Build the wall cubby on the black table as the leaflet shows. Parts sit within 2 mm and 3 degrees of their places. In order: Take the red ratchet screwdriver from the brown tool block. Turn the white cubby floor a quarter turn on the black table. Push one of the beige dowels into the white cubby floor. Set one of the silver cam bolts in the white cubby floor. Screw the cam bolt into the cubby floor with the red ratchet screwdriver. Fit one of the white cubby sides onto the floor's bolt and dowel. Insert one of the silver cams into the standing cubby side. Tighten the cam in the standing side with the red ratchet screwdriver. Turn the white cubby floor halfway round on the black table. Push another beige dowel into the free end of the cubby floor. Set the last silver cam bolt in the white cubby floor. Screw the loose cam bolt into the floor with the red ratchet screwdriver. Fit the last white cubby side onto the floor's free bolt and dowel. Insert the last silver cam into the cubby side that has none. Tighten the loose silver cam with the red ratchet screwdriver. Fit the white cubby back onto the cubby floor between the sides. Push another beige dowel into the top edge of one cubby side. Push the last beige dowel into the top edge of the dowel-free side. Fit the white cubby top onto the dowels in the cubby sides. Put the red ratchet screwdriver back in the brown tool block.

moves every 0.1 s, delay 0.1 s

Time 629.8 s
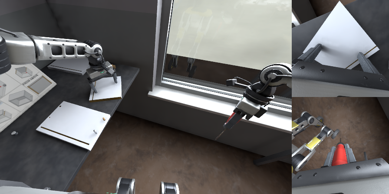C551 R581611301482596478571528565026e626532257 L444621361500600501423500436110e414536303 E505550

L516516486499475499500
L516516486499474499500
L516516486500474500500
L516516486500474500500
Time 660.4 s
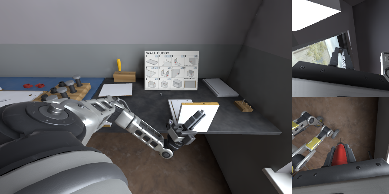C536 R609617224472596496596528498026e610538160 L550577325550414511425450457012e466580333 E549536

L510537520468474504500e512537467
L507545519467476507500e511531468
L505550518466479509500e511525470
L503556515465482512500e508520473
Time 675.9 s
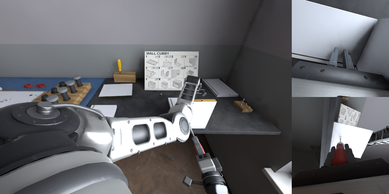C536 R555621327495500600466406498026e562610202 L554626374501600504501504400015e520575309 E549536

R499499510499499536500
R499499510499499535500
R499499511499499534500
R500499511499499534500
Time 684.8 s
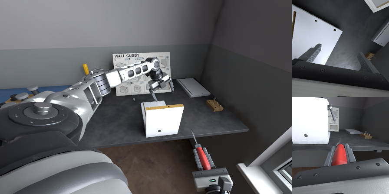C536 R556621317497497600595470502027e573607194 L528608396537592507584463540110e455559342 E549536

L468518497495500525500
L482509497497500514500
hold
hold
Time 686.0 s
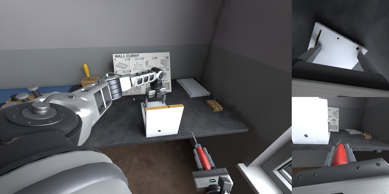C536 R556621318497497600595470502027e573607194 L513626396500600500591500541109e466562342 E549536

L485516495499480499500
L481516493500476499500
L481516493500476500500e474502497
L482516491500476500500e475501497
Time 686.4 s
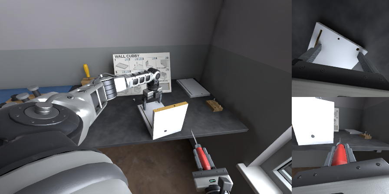C536 R556621318497497600595470502027e573607195 L509626394500600500579500561109e461562342 E549536

L480516489500476500500e473501496
L480516487500475500500
L481516486500475500500
L484516484500475500500
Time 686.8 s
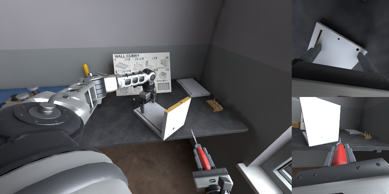C536 R556621318497497600595470502027e573607194 L502626390500600500551500586109e452561341 E549536

L485516483500475500500
L486516482500475500500
L487516481500475500500
L489516480500474500500
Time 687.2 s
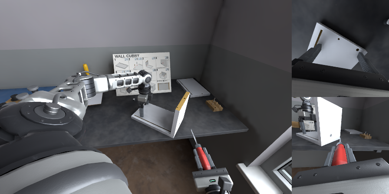C536 R556621318497497600595470502027e573607194 L497626383500600500519500598109e443559339 E549536

L491516479500474500500
L493516478500474500500
L494516477500474500500
L495516477500474500500
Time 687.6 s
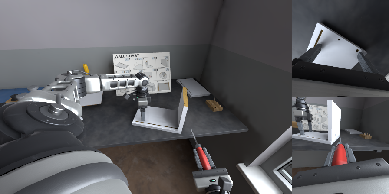C536 R556621318497497600595470502027e573607194 L494626376501600500484500599109e436557337 E549536

L497516477500475501500
L499516476499475501500
L500516476499474501500
L502516477499474501500
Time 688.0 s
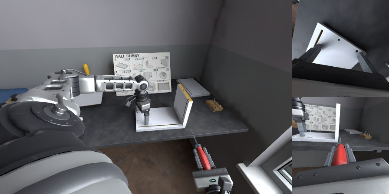C536 R556621318497497600595470502027e573607194 L494626367501600500452500588109e432555335 E549536

L503516477499475501500
L505516477499475500500
L506516478499474500500
L508516479499474501500
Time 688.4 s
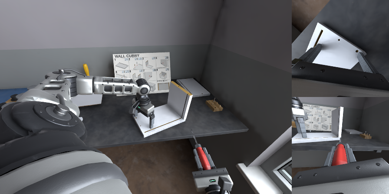C536 R556621318497497600595470502027e573607194 L496626360501600501425500566109e430555335 E549536

L510516479498475501500
L511516480498475501500
L512516481498474500500e509509502
L514516483499474500500
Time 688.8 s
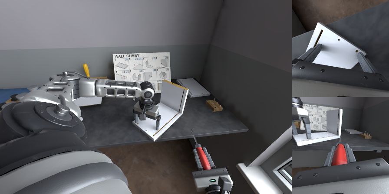C536 R556621318497497600595470502027e573607194 L501626353500600501407500536109e432557335 E549536

L515516484499475500500
L516516486498475500500
L516516488498475500500
L517516489499475500500
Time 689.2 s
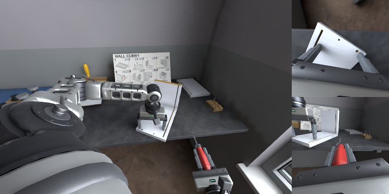C536 R556621318497497600595470502027e573607194 L507626349500600501400500506109e437561336 E549536

L517516491499475500500
L518516493499474500500
L518516494499474499500
L517516495499476499500
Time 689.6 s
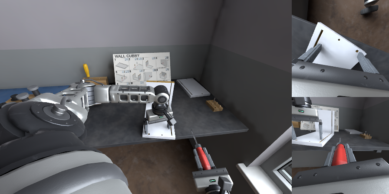C536 R556621318497497600595470502027e573607194 L516626346500600501405500468109e444566337 E549536

L516516496500479500500
L510516497500486500500
hold
hold
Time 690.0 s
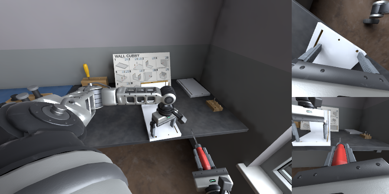C536 R556621318497497600595470502027e573607194 L521626345500600500415500447109e449569337 E549536

hold
L498510499
L498502499
L498491498
L498479499e497489504
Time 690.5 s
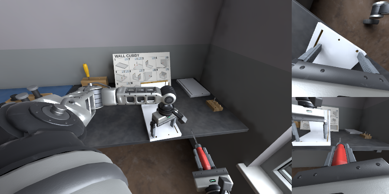C536 R556621317497497600595470502027e573607194 L521626344500600500415500447109e449569337 E549536

L500472500
L500475500
L500485500
hold
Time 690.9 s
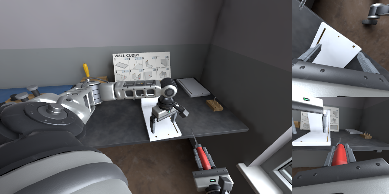C536 R556620317497497600595470502027e573607193 L520616344500600500416500446110e449565338 E549536

L500500500
hold
B499500499
B491500490
B477500474
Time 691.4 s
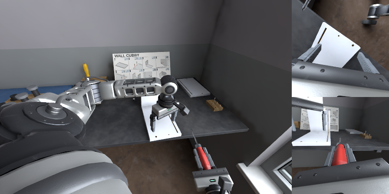C536 R556621317497497600595470502027e573607194 L520615344500600500416500446110e449565338 E549536

B462501457
R500499498 L500499498 B451503443
B445504436
R500500499 B445503436
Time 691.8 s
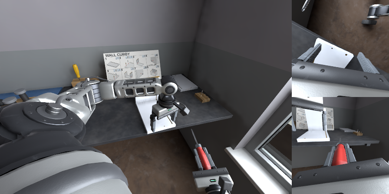C536 R556621317497497600595470502027e576607197 L521615344500600500416500446110e448565339 E549536

L500500500 B450502443
B461502455
B476501472
R500501502 B494500487
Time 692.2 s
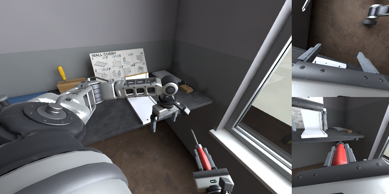C536 R556621317497497600595470502027e573607194 L521615344500600500416500446110e449565339 E549536

R500501502 L500501501 B511500488
L500501501 B528500475
R501501501 B542499459
B552497447
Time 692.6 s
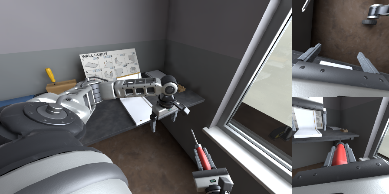C536 R556620317498497600595470501027e572607193 L521615344500600500416500446110e446565336 E549536

R502501500 L502501500 B557497441
B557497440
B552497445
B542498455
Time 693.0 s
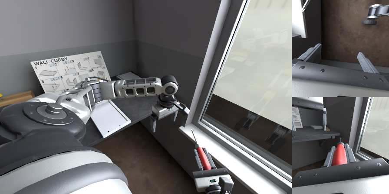C536 R556621317497497600595470502027e573607193 L521615344500600500416500446110e449565338 E549536

B528499470
B512499487
R497498500 L497499500
hold
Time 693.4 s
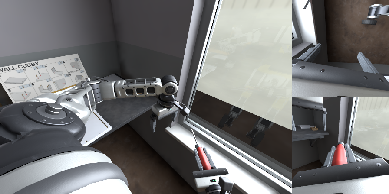C537 R556621317497497600595470502027e573607193 L521615344499600500416499446110e449565338 E549536

hold
L501501500
R501500500
hold
hold
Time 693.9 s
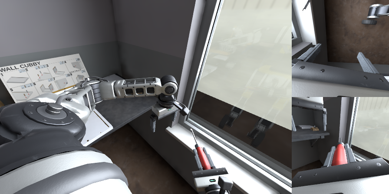C536 R556621317497497600595470502027e573607194 L521615344500600500416500446110e449565338 E549536

hold
L493500518504503501500
L486500538509506503460
L479499556512509504460
L476499564514510504460
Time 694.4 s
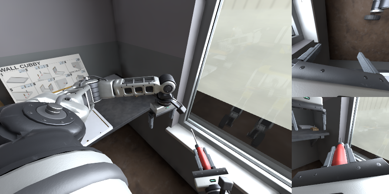C536 R556621317497497600595470502027e573607194 L518615351498600506414501449108e447563338 E549536

L475499569515511504460
L475499569516511505460
L474498570516511505478
L475498569516511504500
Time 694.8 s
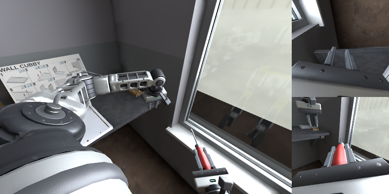C536 R556621317497497600595470502027e573607193 L507615379494596527407504464028e443560338 E549536

L475497569516511504500e496494500
L475498569517512505500e500497501
L476497570517512505500e504498502
L477498567516511504500e508502502
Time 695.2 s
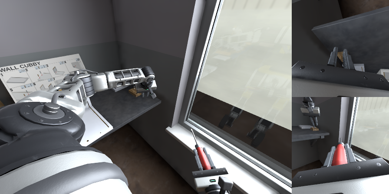C536 R556621317497497600595470502027e573607194 L496614408494587549402504481017e442558338 E549536

L481497557513509503500
L485498542510507503500
L493498523506504501500
L498499508503502500500
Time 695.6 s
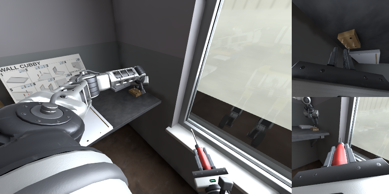C536 R556621317497497600595470502027e573607193 L487613430496577564400500493017e446559339 E549536

hold
hold
L501510500
L500519500
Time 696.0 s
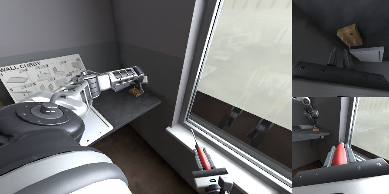C536 R556621317497497600595470502027e573607194 L486613434497574567400500496017e446559339 E549536

L500520500
L500514500
L500512500
L500511500
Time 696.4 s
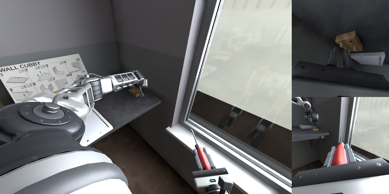C536 R556621317497497600595470502027e573607194 L486620434497574567400500496017e448562339 E549536

L499507500
hold
hold
L501500500500500500483
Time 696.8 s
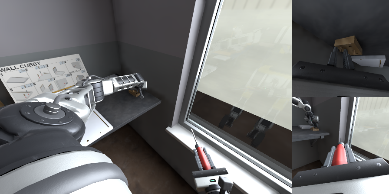C536 R556621317497497600595470502027e573607194 L486623434497574567400500496017e449564339 E549536

hold
hold
hold
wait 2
L500493500
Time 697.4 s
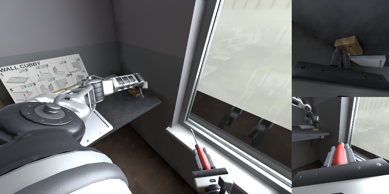C536 R556621317497497600595470502027e573607194 L486623434497574567400500496006e450564339 E549536

L500486500
L499479500
L498478497500501500500
L491481484500507500500
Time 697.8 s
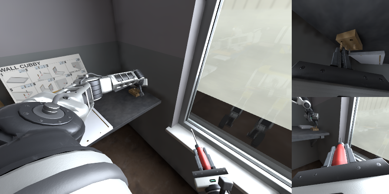C536 R556621317497497600595470502027e573607194 L486617434497574567400500496006e448562339 E549536

L482487468500515500500
L474494454500522500500
L472499444500526500500
L471502439499527500500
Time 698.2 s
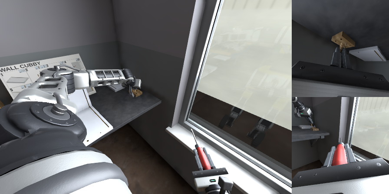C536 R556621317497497600595470502027e573607194 L478612419513574566402499520006e429552333 E549536

L470502439499527500500e464444469
L472503443499525500500
L474503447499523499500
L476502452499521500500
